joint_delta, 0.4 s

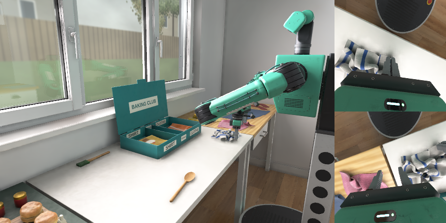R joints 74 47 -102 133 66 -81 98, 368 -167 86, -1 0 -100, 14 99 0, 47. L joints 61 22 -97 120 58 -88 114, 357 12 31, 0 -1 -100, -25 97 -1, 3. Torso joints 686. Base. Camera -59 1398 543, 55 -80 -24, -82 -57 0

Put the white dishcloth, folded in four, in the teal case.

L514546500539511503452502 B500500500
